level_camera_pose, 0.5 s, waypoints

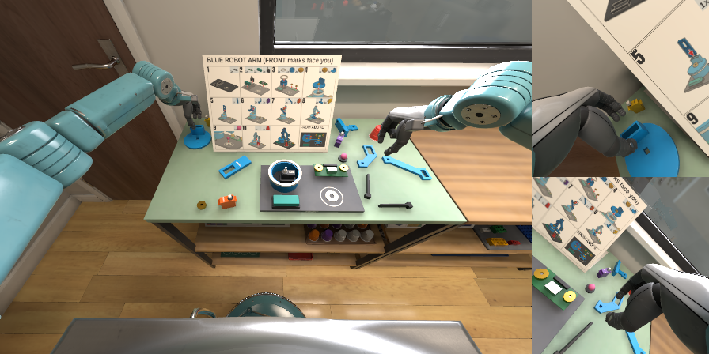R 321 333 353, 0 100 0, 1 0 100, 17, tips 15 24 124, 16 70 125, 6 44 74. L -265 407 562, 0 100 0, 2 0 -100, 46, tips 15 -18 124, 24 -79 125, 6 -79 125. Base. Camera 1275, 0 80 59, 100 0 0
R580583338500600500501500600017t500500500i500500500m500500500 L434602390500600500502500400046t500500500i500500500m500500500 B500500500

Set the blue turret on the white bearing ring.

R581583338500600500500500600017m500499500 L434604391500600500502500400050t500502500i500501500m500501500
